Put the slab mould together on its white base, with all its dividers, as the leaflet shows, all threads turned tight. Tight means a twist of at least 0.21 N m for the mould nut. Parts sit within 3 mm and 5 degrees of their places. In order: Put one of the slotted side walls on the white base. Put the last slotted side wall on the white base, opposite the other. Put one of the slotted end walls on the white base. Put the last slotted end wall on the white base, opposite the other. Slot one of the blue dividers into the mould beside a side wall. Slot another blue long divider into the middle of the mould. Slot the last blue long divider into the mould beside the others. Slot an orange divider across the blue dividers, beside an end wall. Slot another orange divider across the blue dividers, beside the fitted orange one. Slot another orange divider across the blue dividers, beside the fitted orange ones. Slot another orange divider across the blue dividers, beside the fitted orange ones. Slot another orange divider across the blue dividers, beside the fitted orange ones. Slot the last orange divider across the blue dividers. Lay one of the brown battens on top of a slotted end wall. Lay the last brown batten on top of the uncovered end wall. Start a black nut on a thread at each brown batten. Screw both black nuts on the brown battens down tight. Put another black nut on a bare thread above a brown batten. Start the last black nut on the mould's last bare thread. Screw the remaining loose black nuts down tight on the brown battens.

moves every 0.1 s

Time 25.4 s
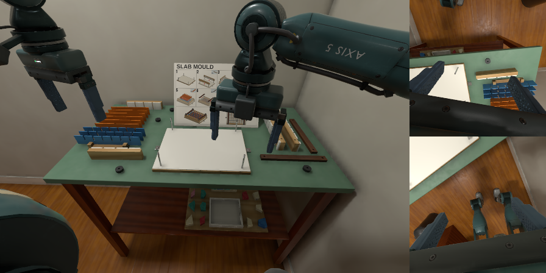C538 R520562325500600501593500464110e582521284 L431549335500600501406500535110e383507278 E521538

hold
hold
L498500500
L495501501500498499500
L492503501500497498500
L490505501500497498500e494508495
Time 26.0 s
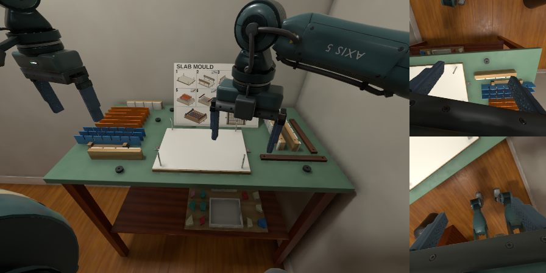C538 R520562325500600501593500464110e582521284 L429550335502600501406502533110e382509278 E521538

L488506502501496498500
L486507502500495498500
L485510502500495497500
L486512502500496497500
L487514502499496496500e492521497
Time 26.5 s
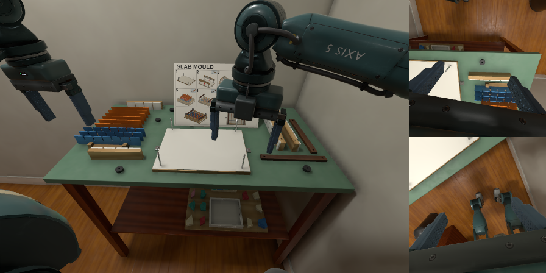C538 R520562325500600501593500464110e582521284 L421555336508600501403507525110e378517274 E521538

L489516503499496496500e493525501
L492518505499497496500e494526503
L495519506499498497500e496524505
L498519506498499498500e498524509
L502518507498500498500e499523510
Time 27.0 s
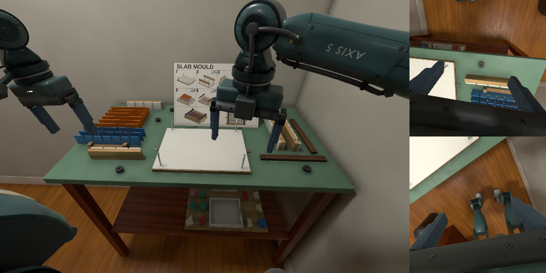C538 R520562325500600501593500464110e582521284 L418565339515599499403514520110e375530276 E521538

L506518509499501498500e502521515
L508517510499502499500e503519516
L510514511499503501500e505515518
L512511511500504502500e507512519
L512509511500504502500e507510518
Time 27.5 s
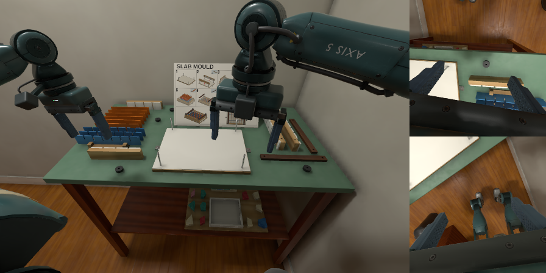C538 R520562325500600501593500464110e582520284 L424573345514599497404514525110e377539285 E521538

L512507511500504503500e509509519
Re500499499 L512505511501504504500e509503518
L511503511502504505500e508500516
Re500499499 L510499511502504505500e509496515
L509499509502503505500e508496513
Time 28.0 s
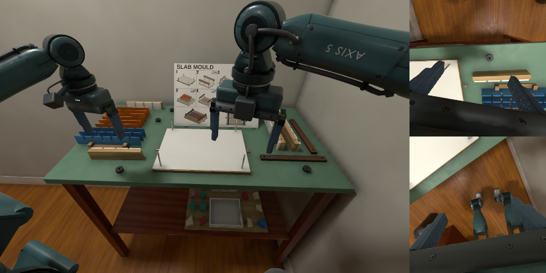C538 R520562325500600500593500464110e582520284 L429575350506600498406506532110e382541294 E521538

L506498508502502504500e507497510
L505498506501502504500e506497508
L503498505501502503500e505496505
L502499503501502502500e503497504
L501499502e502498502
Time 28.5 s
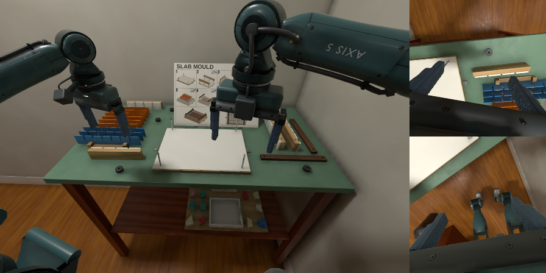C538 R520562325500600500593500464110e582520284 L431574353500600500407500536110e384539298 E521538

hold
hold
L500500500
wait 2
B501502495
B504505486
B508508475
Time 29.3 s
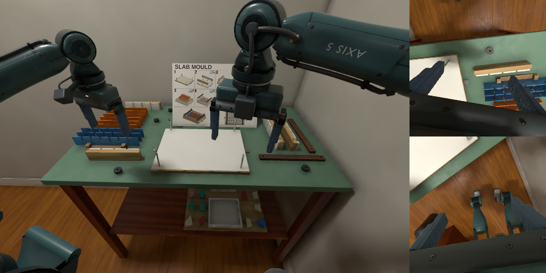C538 R520561325500600501593500464110e582520284 L431573353500600500407500536110e385539299 E521538

B511512465
B514516455
B517518446
B520520439
B522522433
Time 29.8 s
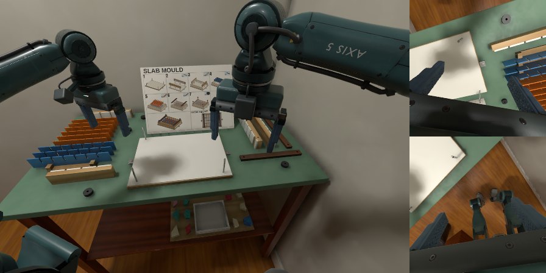C538 R520562325500600501593500464110e582520284 L431573353500600500407500536110e385539299 E521538

B523524427
B524525424
B525526422
B526526420
B525526421
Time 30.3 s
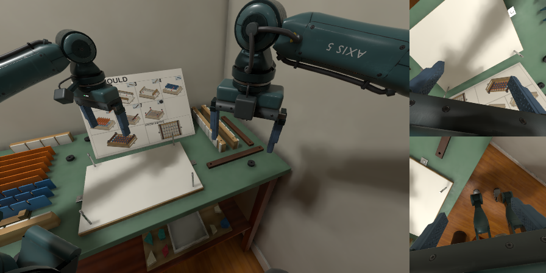C538 R520562325500600501593500464110e582520283 L431574353500600500407501536110e385539298 E521538

B524525424
B523523429
B521522433
B519520439
B516518447
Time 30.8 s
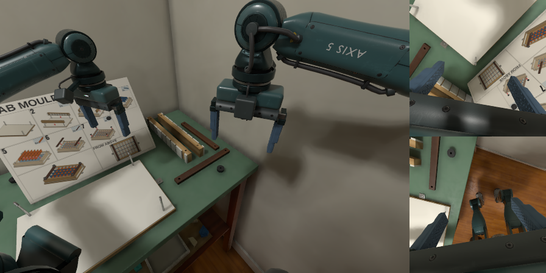C538 R520562324500600500593500464110e582520283 L431574353500600500407500536110e385539298 E521538

B514515456
B511512465
B507508476
B504504487
hold
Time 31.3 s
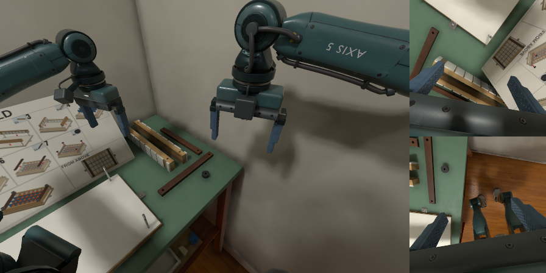C538 R520562325500600500593500464110e582520283 L431574353500600500407500536110e385539298 E521538

hold
hold
hold
hold
E501501
E516507
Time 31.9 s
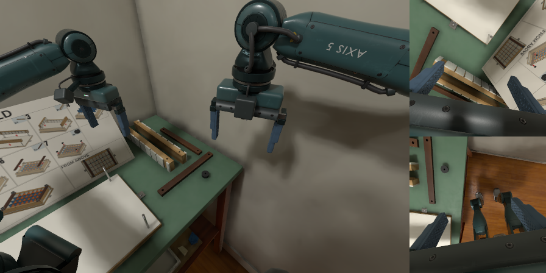C538 R521562324500600501593500464110e582520283 L432573354500600500407500536110e385539299 E521538

E542517
E567527
E573530
E556524
hold
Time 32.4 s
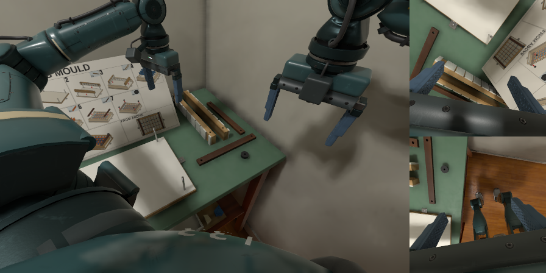C545 R548559315500600501578500438110e595517258 L472571370500600500422500562110e411536331 E538545

hold
hold
hold
hold
hold
L510505512500489500460
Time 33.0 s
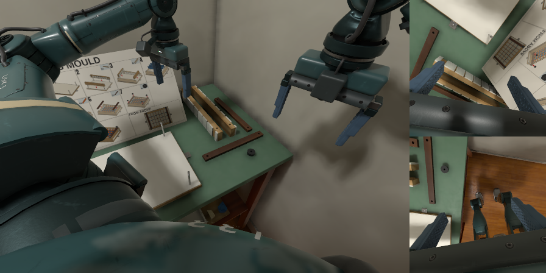C546 R550559314500600501576500436110e595517255 L476571371500600500422500563110e414536334 E540546

L521510524500477500460
L529513533500469500460
L533515537500465500460
L534515539501463500460
L534516539501462501460
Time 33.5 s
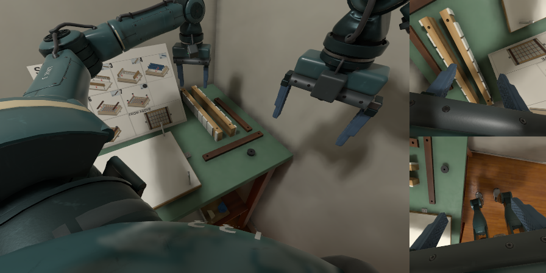C546 R550559314500600501576500436110e595517255 L492578390500600499400500506067e432537344 E540546

L534515539501463500500e550498515
L533515538501464500500
L527511532501470500500
L520509523501478500500
L511505513501488500500
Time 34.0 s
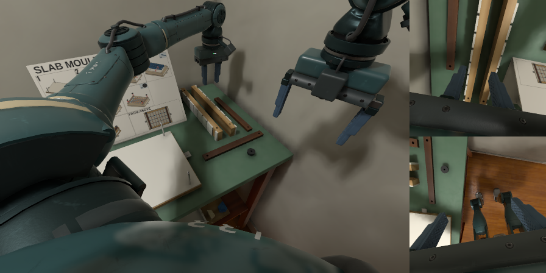C546 R550558314500600501576500436110e595517255 L506584406500600499411500453040e457536349 E540546

L504502505501496500500
hold
hold
L500516500
L500533501
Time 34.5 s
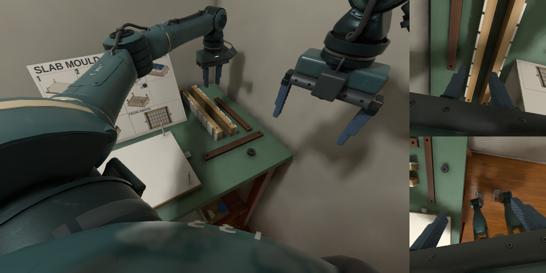C546 R550558314500600501576500436110e595517255 L507589407500600500412500452040e459538349 E540546

L499542501500499500500
L500542500
L500538500
L500533500
L500527500e502509498
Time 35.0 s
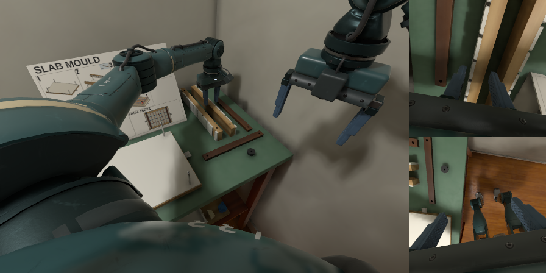C546 R550558314500600501576500436110e595517255 L507609407500600500413500452040e460547349 E540546

L500523500e502506498
L500514500
hold
L500500500
L500500500500500500460
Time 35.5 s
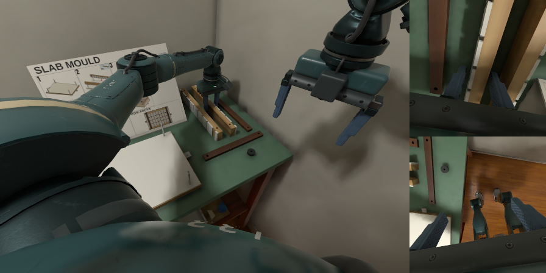C546 R550559314500600501576500436110e595517255 L507614407500600500412500452040e461550349 E540546

hold
hold
hold
hold
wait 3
L500480500
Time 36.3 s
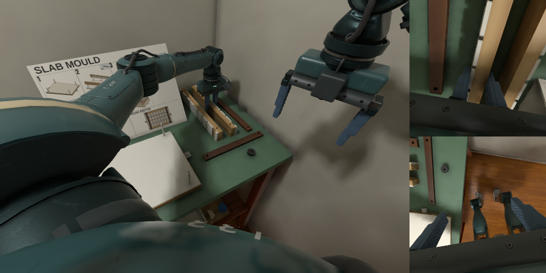C546 R550559314500600501576500436110e595517255 L507614407500600500413500452025e461550349 E540546

L499460498500502500500
L495451490500513499500
L489457480500525500500
L484468474500533500500
L483480470499537500500
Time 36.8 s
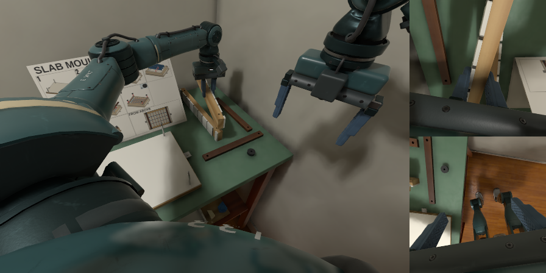C546 R550559314500600500576500436110e595517255 L503594400500600501402500482025e448542348 E540546

L482487469499538500500e463493492
L482488469499539500500e466492491
L482488468499539500500
L483488468499539500500
L483488469499539500500
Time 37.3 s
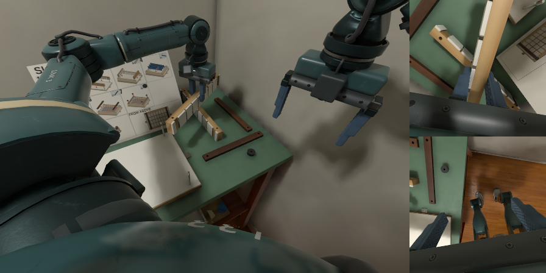C546 R550559314500600500576500436110e595517255 L493588383500600500414500552025e430539343 E540546

L482487469499538500500
L482487469500538500500
L483488470500537500500
L486490475499530500500
L490492482499522500500
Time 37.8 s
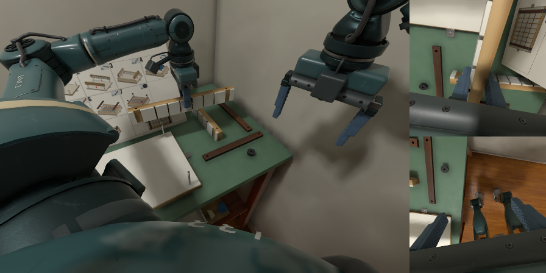C546 R550559314500600500576500436110e595517255 L484582367501600500466500594025e417539336 E540546

L495496490500512500500
L498498497500504500500
hold
hold
B499500501
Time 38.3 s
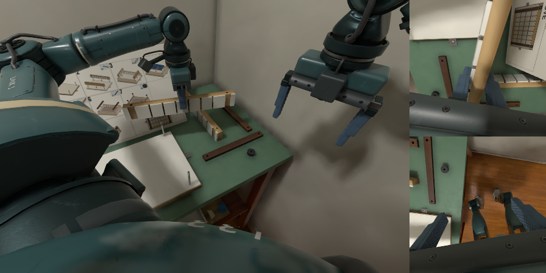C546 R550559314500600500576500436110e595517255 L483581365500600500476500597025e415538335 E540546

B495503511
B486507528
B477512545
B471514556
B470515559
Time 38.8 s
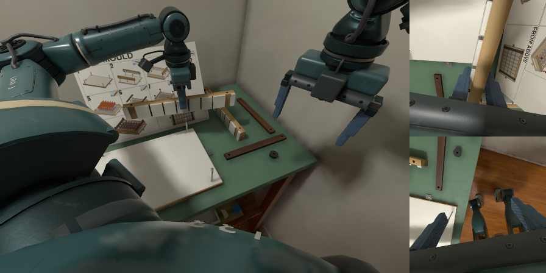C546 R550559314500600500576500436110e596517255 L483581365500600500476500597025e415538335 E540546

B473513553
B480510539
L502499500500500501500 B489505521
hold
hold
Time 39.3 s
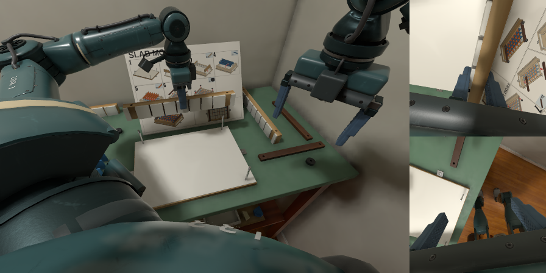C546 R550559314500600500576500436110e596517255 L483581365500600500476500597025e415538335 E540546

hold
hold
hold
hold
L500501499
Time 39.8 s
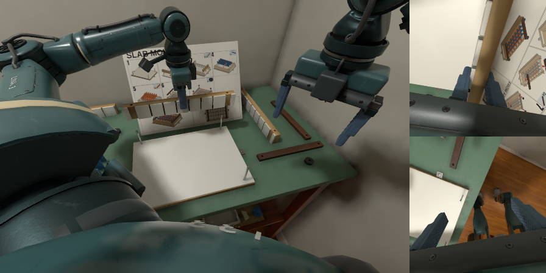C546 R550559314500600501576500436110e595517255 L483581365500600500476500597025e415538335 E540546

L495509497500499500500
L491518495500498500500
L493522495500498500500
L497521497
L499512499
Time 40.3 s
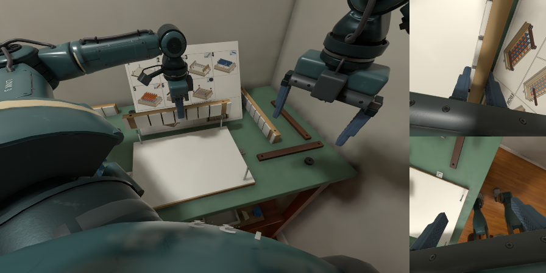C546 R550559314500600500576500436110e595517255 L480590363500600500474500596025e412540333 E540546

hold
L500499499
hold
hold
hold
L500501500
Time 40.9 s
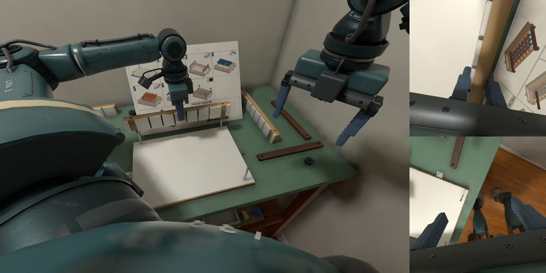C546 R550559314500600500576500436110e595517255 L480591363500600500474500596025e412540332 E540546

L500503500
L500505500
L500505500
L500506500
L500506500
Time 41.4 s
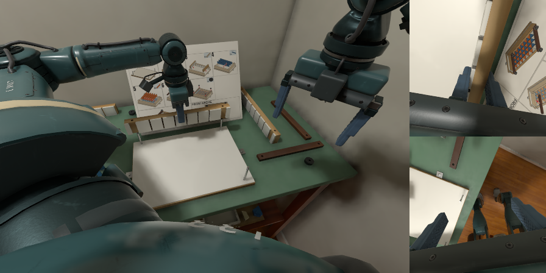C546 R550559314500600501576500436110e595517255 L480594363500600500474500596025e412540332 E540546

L500505500
hold
hold
hold
L499493500500500498500
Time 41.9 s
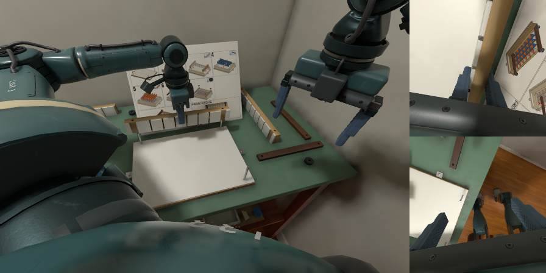C546 R550559314500600501576500436110e595517255 L480595363499600500474500597025e412541333 E540546

L499487500
L500488500
hold
hold
hold
L500498500
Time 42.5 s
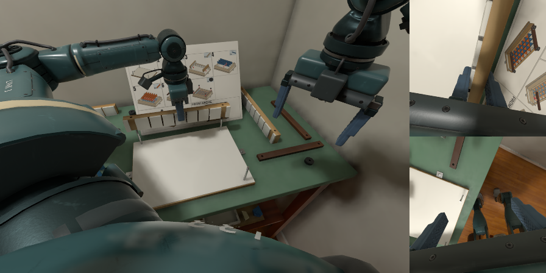C546 R550559314500600500576500436110e595517255 L480592363501600500474500597025e411540332 E540546

hold
L500501500500500499500
L500503500
L500504500
L500505500
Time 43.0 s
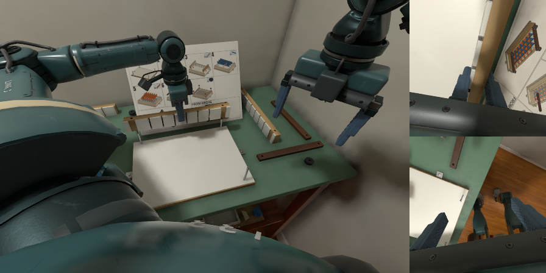C546 R550559314500600501576500436110e595517255 L480593363502600500474500597025e411540332 E540546

L500506500
L500506500
L500504500
hold
hold
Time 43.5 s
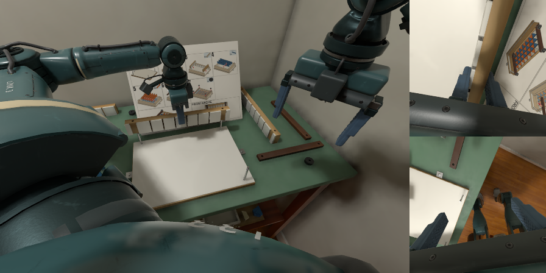C546 R550559314500600500576500436110e595517255 L480596363502600500474500597025e411541332 E540546

hold
L500511500
L500524500
L500529500
L499527500
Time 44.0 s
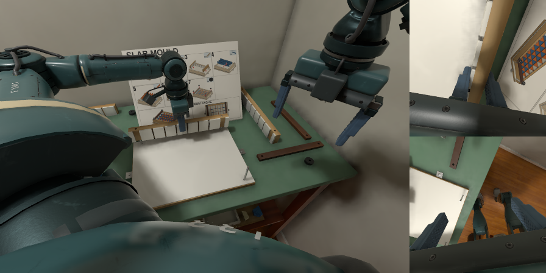C546 R550559314500600500576500436110e595517255 L480606363502600500474501597025e411542332 E540546

L499521500
L500514500
L500506500
hold
hold
L500501500500500500515
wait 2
